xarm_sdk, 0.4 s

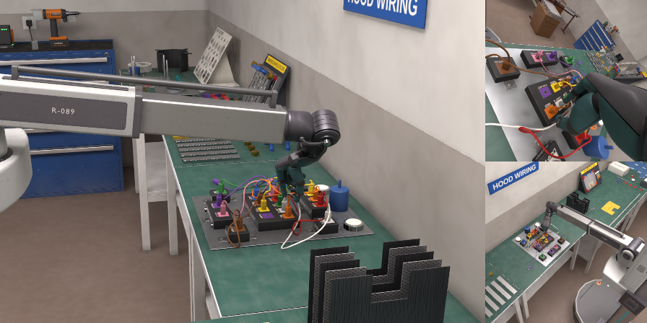R 768 110 93, 8 4 -100, -49 87 0, 12, tips 15 26 122, 15 69 123, 6 36 87, -9 32 79, -18 32 71. Base. Camera 429 -1294 678, 14 93 -33, 99 -15 0
arm.set_servo_cartesian([767.6, 109.6, 92.5, 180.0, 5.1, -150.4])
arm.set_gripper_position(109)
arm.move_thumb(14.9, 25.7, 121.9)
arm.move_index(15.2, 69.0, 123.0)
arm.move_middle(6.1, 36.1, 87.3)
arm.move_ring(-8.5, 31.7, 78.7)
arm.move_little(-18.3, 32.1, 70.6)
base.move(0.0, 0.0, 0.0)

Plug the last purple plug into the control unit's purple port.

arm.set_servo_cartesian([761.1, 120.6, 119.6, 179.7, 4.0, -152.9])
arm.set_gripper_position(108)
arm.move_thumb(14.9, 25.8, 121.9)
arm.move_index(15.2, 68.9, 123.1)
arm.move_middle(5.9, 36.8, 87.6)
arm.move_ring(-8.5, 31.7, 78.3)
arm.move_little(-18.1, 32.0, 70.3)
base.move(0.0, -0.1, 0.0)
